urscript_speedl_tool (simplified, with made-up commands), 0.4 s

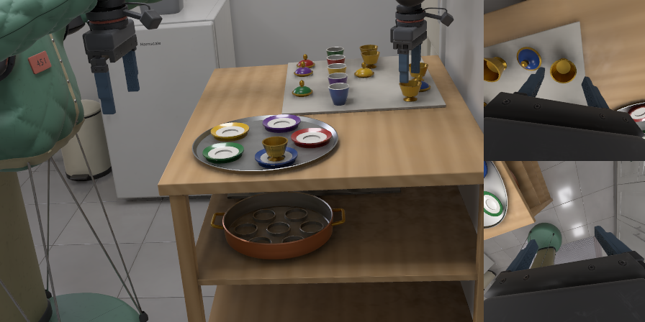R -242 352 1138, 0 100 0, -20 0 -98, 110. L 367 516 1642, 0 100 0, -52 0 -85, 72. Base. Camera 594, -4 40 92, 100 9 0

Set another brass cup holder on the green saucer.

right: speedl(in_tool([-0.001, 0.001, 0.000, 0.00, 0.00, 0.00]), a=5)
right: rq_move(0)
left: speedl(in_tool([0.001, -0.005, 0.003, 0.00, 0.00, 0.00]), a=5)
left: rq_move(87)
set_base([0.000, 0.000, 0.000])
